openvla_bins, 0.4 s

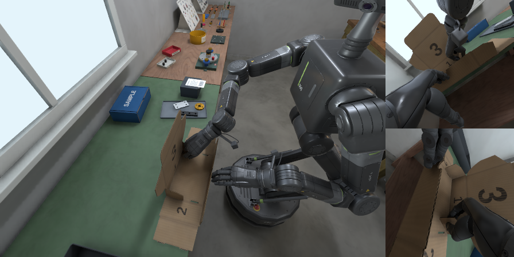R -13 112 785, -40 36 84, -62 57 -54, 0, tips 13 43 120, 19 55 124, 6 53 122, -10 43 56, -22 41 51. L 140 207 699, -40 53 75, 89 43 17, 96, tips 15 12 123, 21 -105 124, 4 -111 124, -12 -108 122, -28 -104 102. Base. Camera 1489, 0 -67 -74

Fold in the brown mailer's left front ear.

128 128 128 128 128 128 0 128 128 128 128 128 128 128 128 128 128 128 128 128 128 128 125 175 98 127 127 130 255 128 128 128 128 128 128 128 131 128 128 128 128 128 128 128 128 128 128
